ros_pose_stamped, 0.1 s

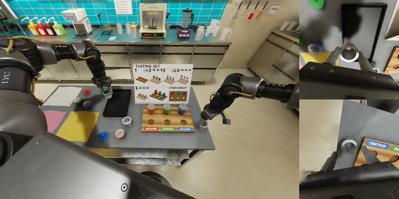R 545 -183 86, 0 0 -100, -71 70 0, 76. L 514 488 137, 0 0 -100, 12 -99 0, 57. Base. Head 20 49. Camera 124 27 653, 62 23 -75, 34 -94 0
right_pose: {position: {x: 0.5453, y: -0.1828, z: 0.0863}, orientation: {x: -0.386, y: 0.923, z: -0.002, w: 0.001}}
right_gripper: {position: 0.0763}
left_pose: {position: {x: 0.5137, y: 0.4876, z: 0.1375}, orientation: {x: 0.998, y: 0.058, z: -0.001, w: 0.001}}
left_gripper: {position: 0.0566}
base: {forward: 0.0000, left: 0.0000, turn_left: 0.000}
head: {pan: 0.349, tilt: 0.851}

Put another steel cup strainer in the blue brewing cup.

right_pose: {position: {x: 0.5455, y: -0.1827, z: 0.0801}, orientation: {x: -0.385, y: 0.923, z: -0.002, w: 0.001}}
left_pose: {position: {x: 0.5090, y: 0.4402, z: 0.1412}, orientation: {x: 1.000, y: 0.028, z: -0.005, w: 0.002}}
left_gripper: {position: 0.0532}
